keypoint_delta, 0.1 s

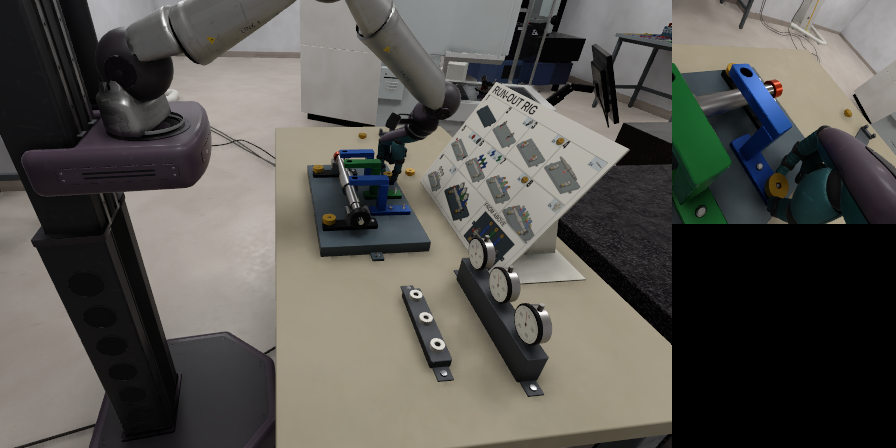R 150 419 886, 0 100 -1, -54 1 84, 11, tips 14 28 125, 18 64 126, 7 44 75, -9 40 68, -20 39 62. Base. Camera 1331, 2 55 84, 100 -4 0

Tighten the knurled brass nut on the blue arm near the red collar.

R500500499497499504502499497t501499499i497502499m500500500r500500499l500500500 B500500500
